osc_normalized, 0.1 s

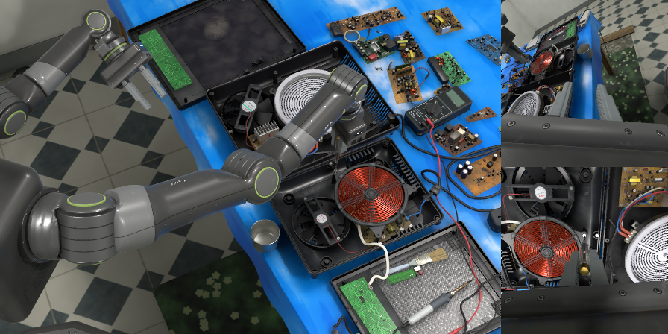R 636 -531 165, 0 0 -100, 63 78 0, 14. L 577 -109 223, -38 -80 -46, -60 59 -53, 35. Camera -436 -741 1699, 51 20 -83, 34 -94 -2

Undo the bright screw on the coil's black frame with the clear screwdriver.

[-0.002, 0.002, 0.002, 0.000, 0.001, -0.352, 1.00, -0.002, 0.002, 0.002, 0.000, 0.000, 0.000, 0.36]
